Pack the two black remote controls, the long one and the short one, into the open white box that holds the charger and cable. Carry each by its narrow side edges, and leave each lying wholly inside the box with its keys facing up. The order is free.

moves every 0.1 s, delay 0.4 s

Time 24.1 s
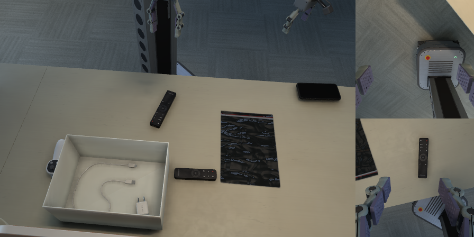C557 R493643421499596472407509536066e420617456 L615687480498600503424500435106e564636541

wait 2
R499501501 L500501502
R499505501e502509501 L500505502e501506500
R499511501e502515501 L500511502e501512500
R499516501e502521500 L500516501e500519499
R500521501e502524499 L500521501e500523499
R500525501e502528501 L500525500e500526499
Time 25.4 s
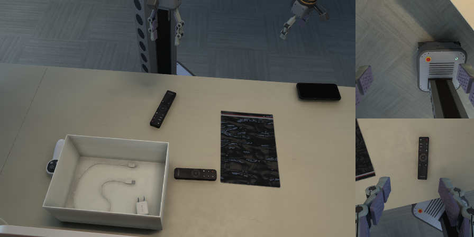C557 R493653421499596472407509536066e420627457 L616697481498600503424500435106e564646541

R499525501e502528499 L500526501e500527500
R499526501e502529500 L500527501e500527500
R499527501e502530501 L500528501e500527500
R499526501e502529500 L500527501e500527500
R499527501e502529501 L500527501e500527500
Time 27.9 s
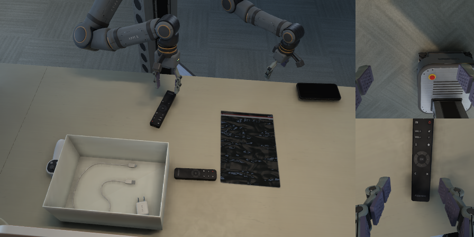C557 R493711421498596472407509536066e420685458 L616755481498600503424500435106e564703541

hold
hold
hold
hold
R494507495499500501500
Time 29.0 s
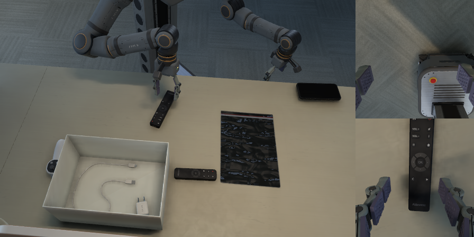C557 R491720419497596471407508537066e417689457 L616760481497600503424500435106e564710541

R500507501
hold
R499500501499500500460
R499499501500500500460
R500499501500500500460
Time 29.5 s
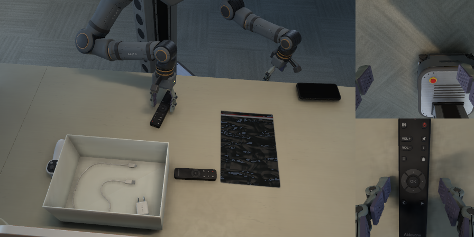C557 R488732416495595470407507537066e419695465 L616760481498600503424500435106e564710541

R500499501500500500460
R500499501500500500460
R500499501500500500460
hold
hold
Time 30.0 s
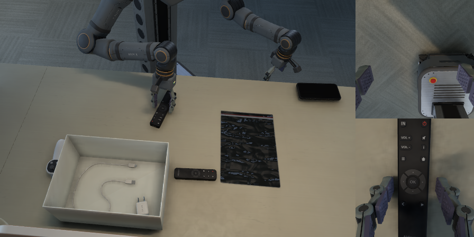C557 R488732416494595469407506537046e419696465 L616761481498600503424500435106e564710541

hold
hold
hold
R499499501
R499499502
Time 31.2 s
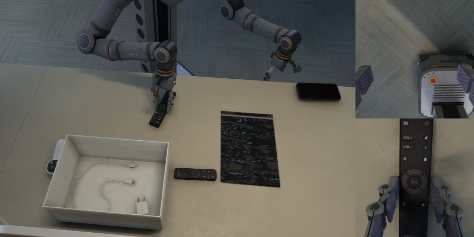C557 R488732416494595469407506537040e419695465 L616761481498600503424500435106e564710541

R507446491
R510438483501500497500
R511437476501501496500
R507441466501503496500
R501446459500505496500
R490453453500508497500
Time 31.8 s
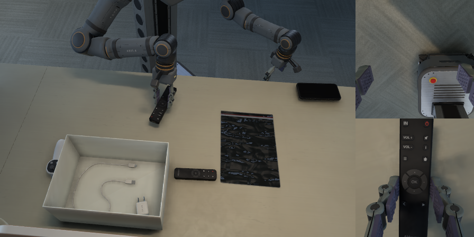C557 R490719414495595470407507537040e417684451 L616761481498600503424500435106e564710541

R480459449499510499500
R470465448498513501500
R464470448498514502500
R460477448497515502500
R458484448497515502500
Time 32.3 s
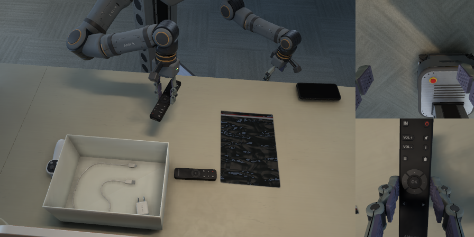C557 R491697399498596472410511543040e420670438 L616761481497600503424500435106e564710541

R459491446497515502500
R461496443497515501500
R464500441498515500500
R467502439498514500500
R471502438498514501500
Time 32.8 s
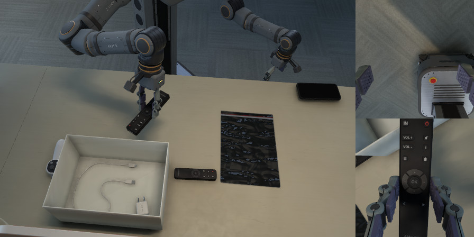C557 R476686376491595471421511560040e420663435 L616761481498600503424500435106e564710541

R476503438498514502500 L500499501
R480503441498513503500
R484504447499512503500
R489503460499509503500
R493502473499506502500
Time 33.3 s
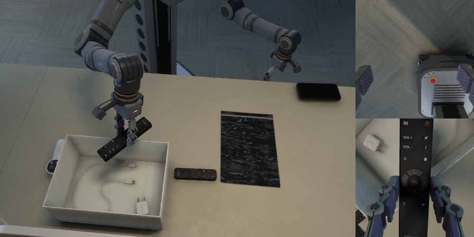C557 R461686350486595473435512575040e438670428 L616760481498600503424500435106e564710541

R497500486
R498499494
hold
R500499501499500501500
hold
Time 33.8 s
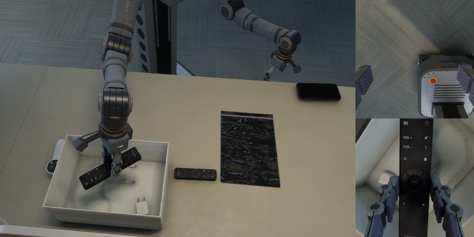C557 R455688331481595476447510584040e455661421 L616761481498600503424500435106e564710541

hold
hold
hold
hold
R501498503
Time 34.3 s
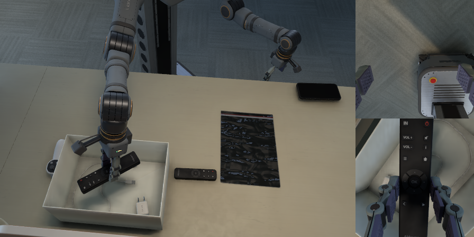C557 R455688330480595475447511584040e456661421 L616761481498600503424500435106e564710541

hold
hold
R500498503
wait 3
R500509502
R500523502
R500543502
R501557501
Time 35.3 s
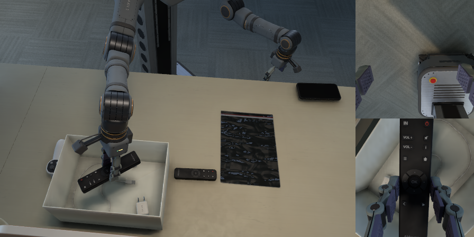C557 R455688330479595475447511584040e455662421 L616760481498600503424500435106e564710541

R501566501
R501568502
R501561502
R501552502
R501539502
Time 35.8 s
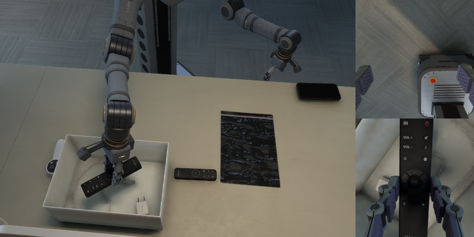C557 R455703330479595475447511584040e454669423 L616760481498600503424500435106e564710541

R500527502499499500500
R500515502
R500506502500499500515
R500501502500500500500
hold
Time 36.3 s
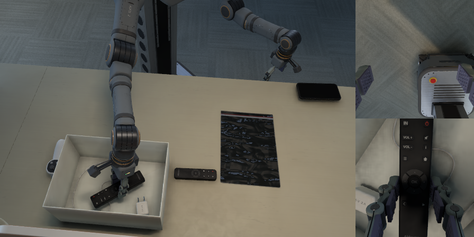C557 R455726330479595475447511584040e455674425 L616760481498600503424500435106e564710541

hold
hold
hold
R500487502
R501474502
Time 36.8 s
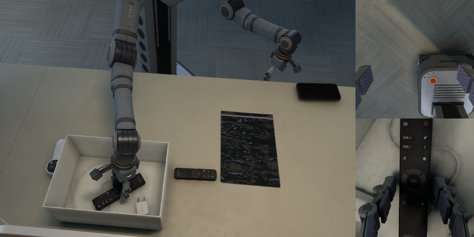C557 R455729330479595475446511584055e456674426 L616761481498600503424500435106e564710541

R508457504500502498500
R517446506500504496500
R530441509501507494500
R540442511502509492511
R549446513503511491500
R554449514504512490500
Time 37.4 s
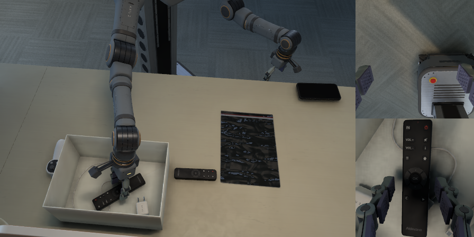C557 R457721331480595475447511584055e454673425 L616760481498600503424500435106e564710541

R557452514504513490500
R560456515504513489500
R562466515504513490500
R563478515504513490500
R561499515504513490500
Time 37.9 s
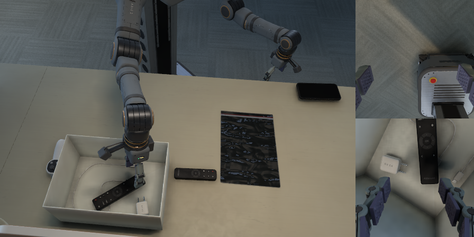C557 R474699335488597480461514591066e464666422 L616761481498600503424500435106e564710541

R558518515503512490500
R553536515503512490500
R550546514503512490500
R546552514503512490500
R543552513502511490500
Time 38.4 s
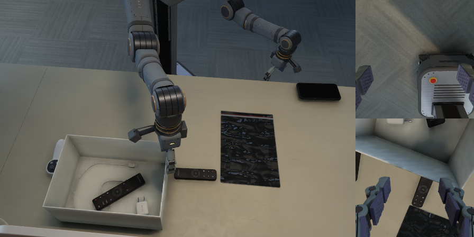C557 R500690340499599486481513597066e477660422 L616761481498600503424500435106e564710541

R535544512502509492500
R527533509501506494500
R515519506501504496500
R507508504
R501501502
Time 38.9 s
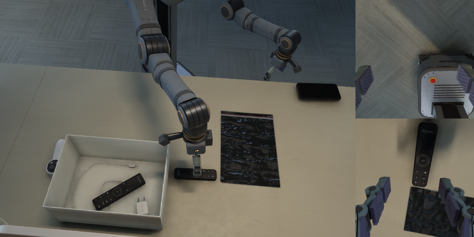C557 R520709345511599490499510599066e483668426 L616761481498600503424500435106e564710541

hold
hold
hold
hold
hold
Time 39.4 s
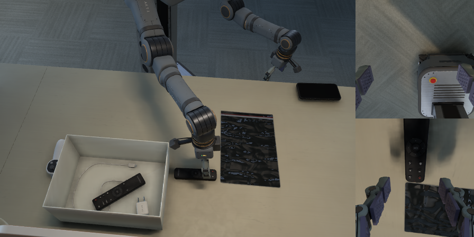C557 R526716347515598491504509600066e485669426 L616760481498600503424500435106e564710541

R499498501
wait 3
R490507501
R482517501501500501500
R476530500
R477537500
R484536501
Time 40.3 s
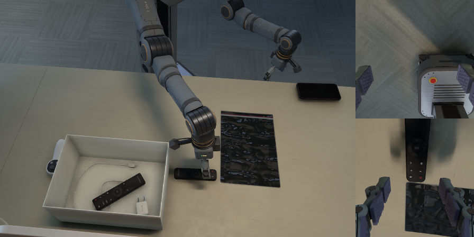C557 R525716346515598491504509600066e484669426 L616761481498600503424500435106e564710541

R491530502
R498517502500500500500
hold
hold
R500498502500500500460
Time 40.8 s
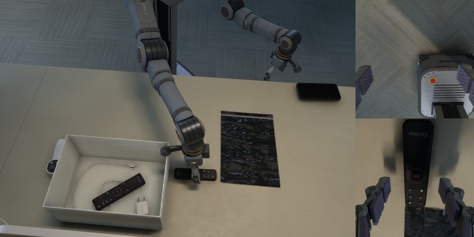C557 R517729346514599492504508600066e480673427 L616760481498600503424500435106e564710541

R500498502500500500460
R500499502500500500460
R500499502500500500460
R499499502500500500460
R499498502500500500460
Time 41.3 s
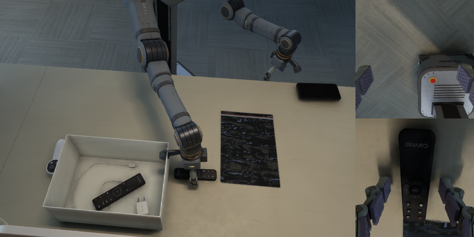C557 R517732346514599492504507600066e481672427 L616761481498600503424500435106e564710541

R499498502500500500490
R499498502500500500490
R500498502499500500490
hold
hold
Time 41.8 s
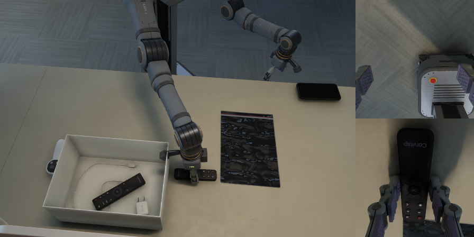C557 R517732346514599492504507600037e481672427 L616761481497600503424500435106e564710541

R499498502500500500500
hold
hold
hold
hold
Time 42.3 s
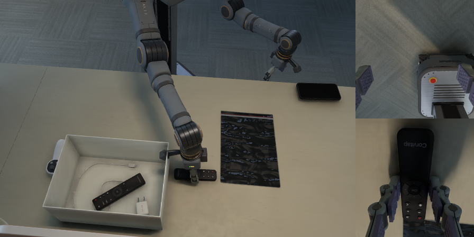C557 R517732346514599492504508600037e481673427 L616760481498600503424500435106e564710541

R500498502
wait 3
R499488502
R500476502
R502458501
R504445501500498501500
R505434500500497502500
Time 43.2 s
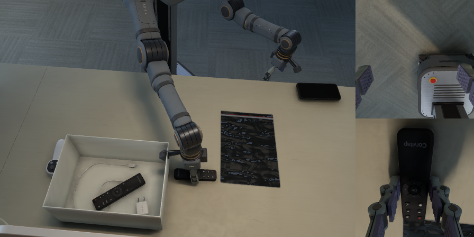C557 R517732346514599492504507600037e481672427 L616761481498600503424500435106e564710541

R505430499500496502500
R501430498500495502500
R495432498500495502500
R482442498500494502500
R469453499500494501500
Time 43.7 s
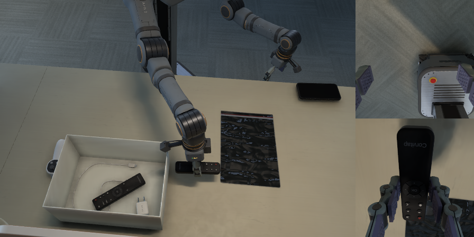C557 R519711345513599492501508600037e482667425 L616761481498600503424500435106e564710541

R453468500500494501500
R441480501500494500500
R433490502500495500500
R431496502500495499500
R430499503500495499500
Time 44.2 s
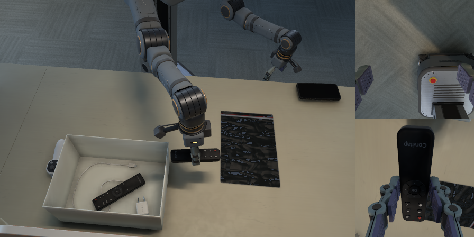C557 R511688344511599493493508599037e480657421 L616761481497600503424500435106e564710541

R431501503499494499500
R431502503499494499500
R431502503499495499500
R431502503500495499500
R431502503500495500500
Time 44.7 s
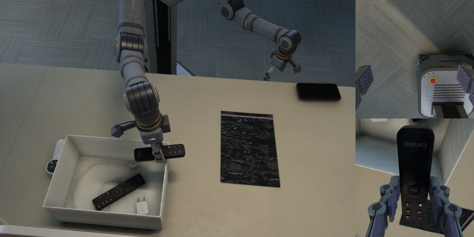C557 R483686344513599493485509599037e460662421 L616760481497600503424500435106e564710541

R432502503500495500500
R436501503499495500500
R447501503499496499500
R460500503
R477500503
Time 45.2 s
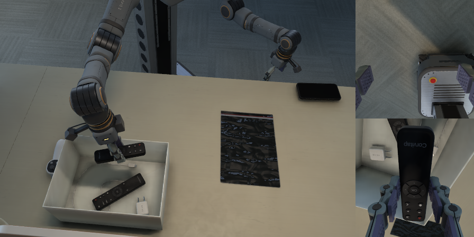C557 R454688344515599494478510597037e441660423 L616760481497600503424500435106e564710541

hold
hold
R500498502
hold
hold
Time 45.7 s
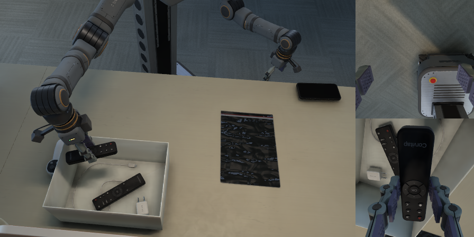C557 R438689344516598494474510596037e433657425 L616760481498600503424500435106e564710541

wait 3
R502498503
hold
hold
R500499502
hold
hold
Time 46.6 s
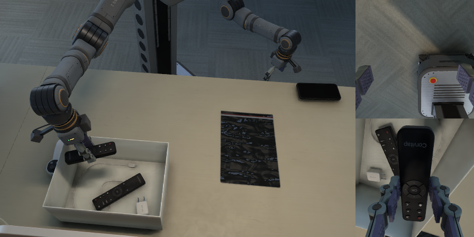C557 R439688344516598494474511596037e433657426 L616760481498600503424500435106e564710541

R500510502
R500524502
R500544502499499500500
R499559501
R499569501
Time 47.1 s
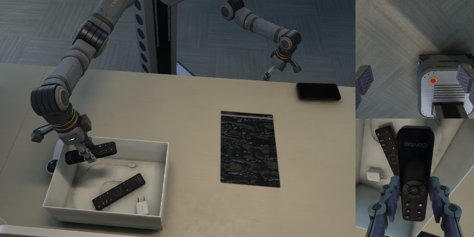C557 R439689344516598494474511596037e433657426 L616760481498600503424500435106e564710541

R500571501
R500564502499500500500
R500554502
R500540502
R500528502499500500500
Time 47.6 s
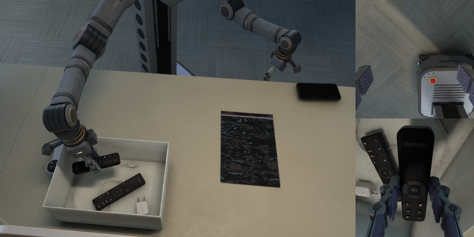C557 R438713344516598493473511596037e431665429 L615760481498600503424500435106e564710541

R500516502
R500507502499500500515
R500502502
hold
hold
